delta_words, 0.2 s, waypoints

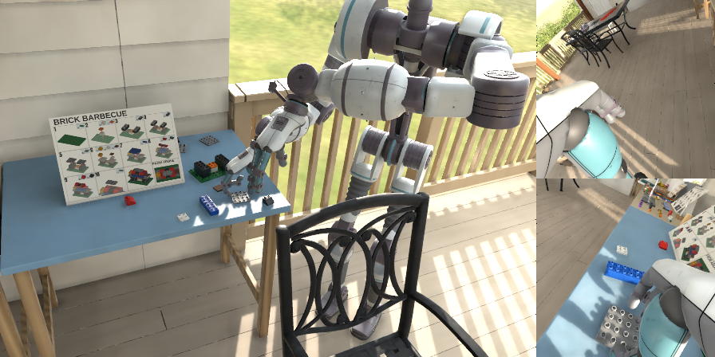R -37 1000 1393, 3 99 -16, -95 -2 -32, 39, tips 22 17 145, 22 99 146, 8 54 92. L 47 677 1041, 0 100 0, 54 0 84, 119, tips 21 13 152, 30 -130 154, 6 -130 154. Base. Camera 1803, 4 56 83, 100 -7 0

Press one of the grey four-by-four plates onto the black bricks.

R down 13 away 1 tipaway 0 open 1t499500500i500499500m500500500 L right 0 B500500500
